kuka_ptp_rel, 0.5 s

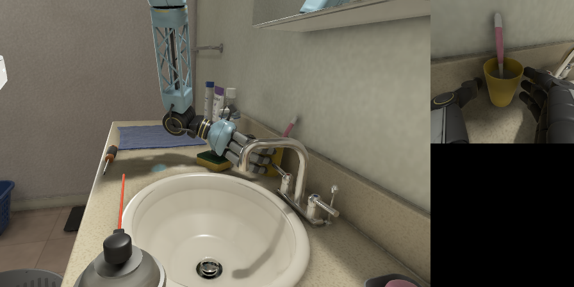R joints 32 66 19 110 26 -75 71, 788 -335 62, 67 -68 -29, -71 -70 1, 81, tips 0 -54 176, 30 50 178, 0 51 179, -30 51 178. Torso joints 569. Camera 250 -875 323, 53 79 -30, 84 -55 4

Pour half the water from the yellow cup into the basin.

PTP_REL {A1 0.10, A2 0.39, A3 -0.15, A4 -0.96, A5 -0.21, A6 0.62, A7 -0.18}
GRIP(79.7)
SET_index({index_x 0.0, index_y -1.2, index_z 0.0})
SET_ring({ring_x 0.0, ring_y -0.9, ring_z 0.0})
